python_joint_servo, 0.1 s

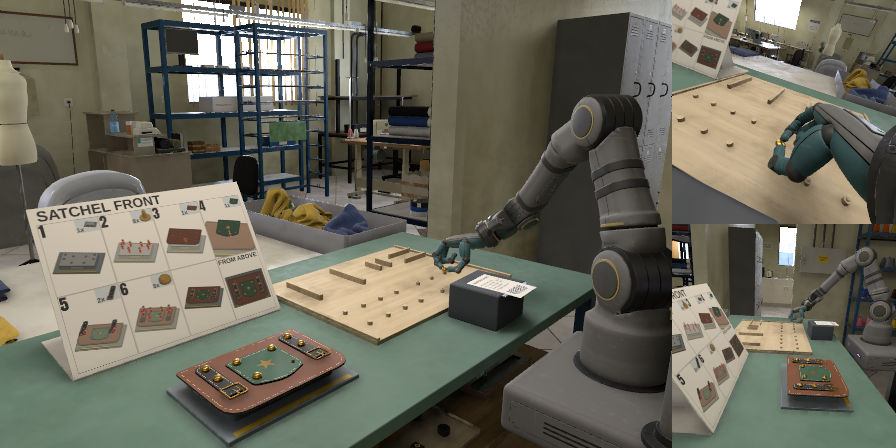R joints 35 18 1 120 76 50 -82, 467 -74 59, 7 56 -83, 99 2 10, 3, tips 15 27 90, 15 49 92, 6 38 54. Torso joints 506. Base. Camera -171 876 450, 70 -67 -24, -69 -72 -1
arm.servo_j([0.607, 0.316, 0.025, 2.092, 1.326, 0.866, -1.426])
arm.gripper.move(0.003)
arm.move_thumb(0.015, 0.027, 0.090)
arm.move_index(0.015, 0.049, 0.092)
arm.move_middle(0.006, 0.038, 0.054)
torso.move(0.506)
base.move(0.000, 0.000, 0.000)

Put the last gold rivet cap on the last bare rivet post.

arm.servo_j([0.545, 0.165, 0.059, 2.148, 1.274, 0.844, -1.331])
arm.gripper.move(0.000)
arm.move_thumb(0.015, 0.030, 0.089)
arm.move_index(0.016, 0.046, 0.090)
arm.move_middle(0.006, 0.037, 0.055)
